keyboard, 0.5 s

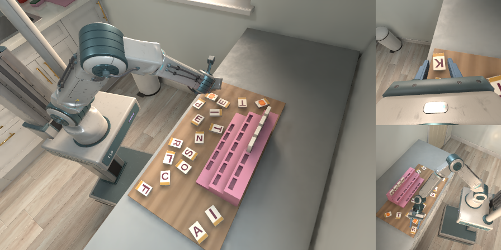R 37 661 669, 19 70 68, 96 1 -27, 47. Base. Camera 718, -9 83 55, 99 11 0

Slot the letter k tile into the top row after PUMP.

> d1 f23
